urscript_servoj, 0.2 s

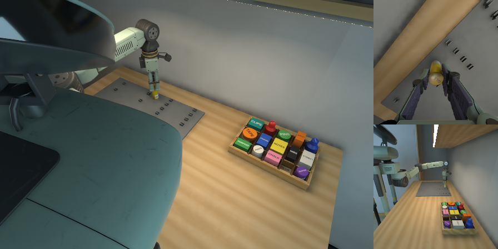R joints -63 103 83 86 77 98 32, 753 176 85, 0 0 -100, -84 -55 0, 27. Torso joints 569. Base. Camera 27 -252 677, 66 24 -71, 35 -94 0
servoj([-1.0949, 1.7975, 1.4412, 1.4992, 1.3498, 1.7170, 0.5543])
rq_move(197)
set_torso([0.569])
set_base([0.000, 0.000, 0.0000])

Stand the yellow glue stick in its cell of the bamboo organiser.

servoj([-1.0857, 1.8322, 1.4113, 1.4985, 1.3162, 1.7469, 0.5335])
rq_move(217)
